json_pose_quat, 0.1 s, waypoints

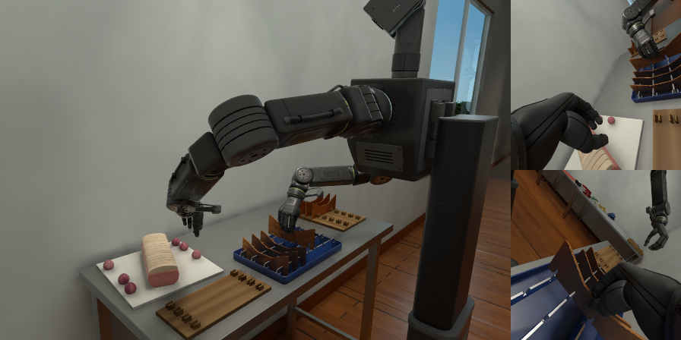R 389 -1 93, -2 8 -100, -24 97 8, 0, tips 13 34 105, 17 47 106, 3 45 105, -11 42 102, -24 40 92. L 433 372 194, 18 -18 -97, -69 68 -26, 16, tips 13 -25 105, 18 -54 105, 4 -54 105, -11 -54 102, -24 -55 92. Base. Camera -287 907 572, 67 -71 -23, -73 -69 2
{"right": {"position": [0.389, -0.001, 0.093], "rotation": [0.006, 0.120, -0.992, -0.040], "gripper": 0.000, "thumb": [0.013, 0.034, 0.105], "index": [0.017, 0.047, 0.106], "middle": [0.003, 0.045, 0.105], "ring": [-0.011, 0.042, 0.102], "little": [-0.024, 0.040, 0.092]}, "left": {"position": [0.433, 0.372, 0.194], "rotation": [0.050, -0.381, 0.915, -0.120], "gripper": 0.016, "thumb": [0.013, -0.025, 0.105], "index": [0.018, -0.054, 0.105], "middle": [0.004, -0.054, 0.105], "ring": [-0.011, -0.054, 0.102], "little": [-0.024, -0.055, 0.092]}, "base": [0.000, 0.000, 0.000]}

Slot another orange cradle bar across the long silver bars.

{"right": {"position": [0.389, -0.001, 0.085], "thumb": [0.013, 0.045, 0.100], "index": [0.017, 0.038, 0.103], "middle": [0.004, 0.043, 0.104], "ring": [-0.011, 0.040, 0.102]}, "left": {"position": [0.433, 0.371, 0.194], "rotation": [0.047, -0.388, 0.913, -0.120], "gripper": 0.017, "index": [0.018, -0.053, 0.105], "middle": [0.004, -0.053, 0.105], "little": [-0.024, -0.054, 0.092]}}
